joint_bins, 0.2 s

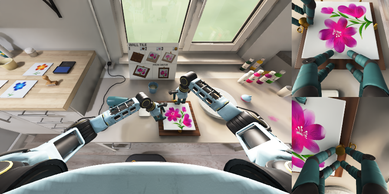R joints 42 36 -50 82 52 -90 24, 510 -234 51, 0 0 -100, 99 16 0, 18, tips 19 -17 131, 19 17 131, -19 6 128, -19 -7 128. L joints 34 12 -63 86 54 -64 55, 404 -109 40, 0 -56 -83, -100 0 0, 30, tips 19 23 131, 19 -23 131, -19 -23 131, -19 23 131. Torso joints 723. Base. Head 0 55. Camera 123 0 653, 57 0 -82, 0 -100 0

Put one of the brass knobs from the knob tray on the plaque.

117 124 142 135 119 120 214 6 128 128 128 128 128 128 128 128 128 128 128 128 128 128 128 128 128 128 128 68 128 128 128 128 128 128 128 128 128 128 128 128 128 128 128 128 128 128
